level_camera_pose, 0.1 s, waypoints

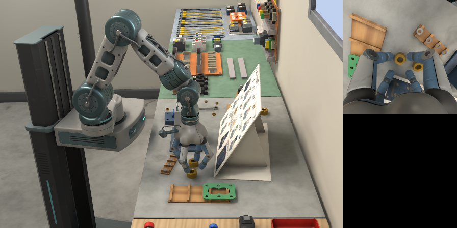R 26 859 1354, 0 100 0, 46 0 89, 53, tips 0 -36 158, 36 0 157, 0 36 157, -36 0 157. Base. Camera 1713, -2 44 90, 100 5 0
R506715588500600500546500589053t500500500i500500500m500500500r500500500 B500500500

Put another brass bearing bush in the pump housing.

R506721589500600500553500585054m500499500
